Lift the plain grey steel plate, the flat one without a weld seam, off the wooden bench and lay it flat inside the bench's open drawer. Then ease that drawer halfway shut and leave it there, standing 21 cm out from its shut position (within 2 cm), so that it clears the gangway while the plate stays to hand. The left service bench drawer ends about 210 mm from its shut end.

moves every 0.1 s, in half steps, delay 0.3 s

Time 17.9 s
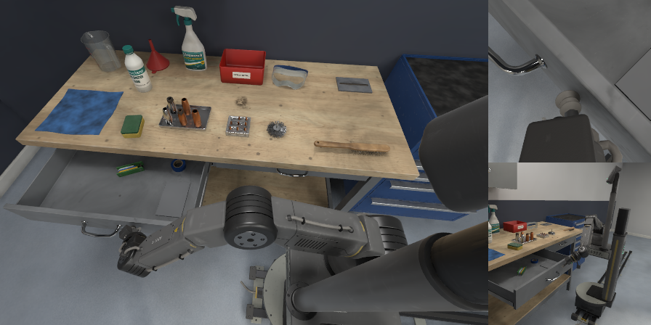C556 R404686314450560562562475574040e500606291

R508500568
R507500560
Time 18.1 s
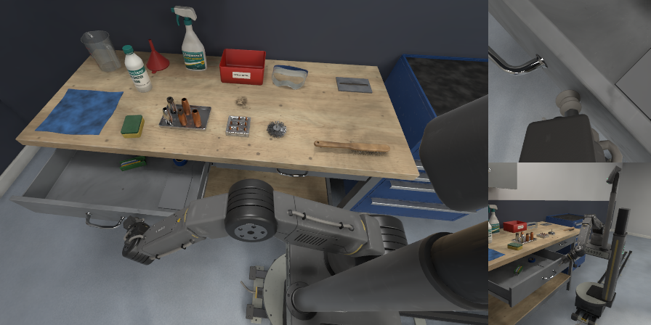C556 R405686321450560562562475574040e501606295

R506500549
R503500535
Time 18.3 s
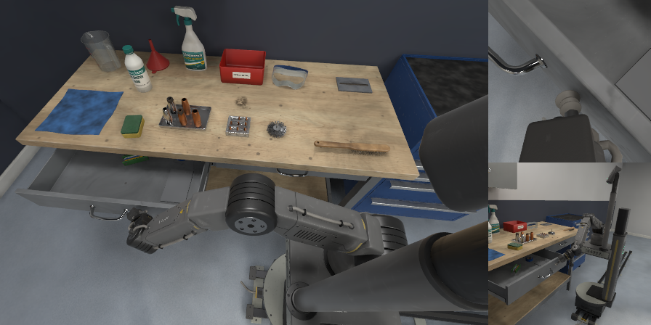C556 R405686328450561562562475574040e502605298

R501500522
R501500511
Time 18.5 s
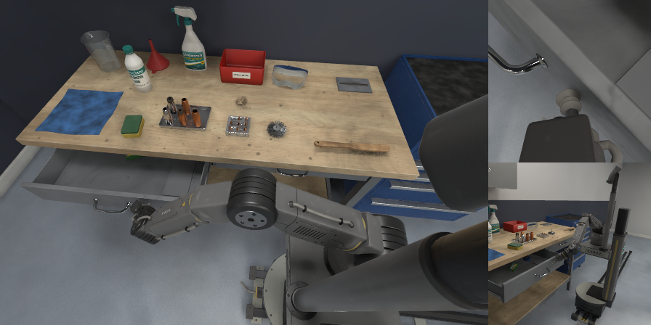C556 R406686332450560562562475574040e502605299

hold
hold
